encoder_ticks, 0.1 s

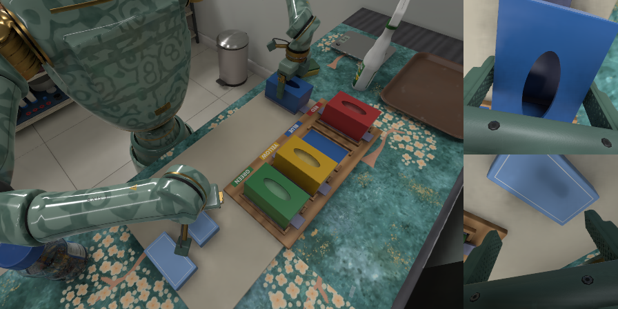R joints 88 34 -85 90 -116 105 58, 488 -132 86, -25 18 -95, -59 -81 0, 95. L joints 75 81 -80 124 107 -95 73, 384 371 68, 0 0 -100, -1 100 0, 90. Torso joints 265. Base. Camera 701 -209 609, -41 38 -83, 71 71 -2
3044,2435,1077,3075,726,3241,2711,95,2904,2967,1135,3454,3262,968,2875,90,265,0,0,2048

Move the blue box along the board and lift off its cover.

3044,2435,1077,3076,726,3242,2712,95,2904,2967,1135,3454,3263,968,2876,71,265,0,0,2048
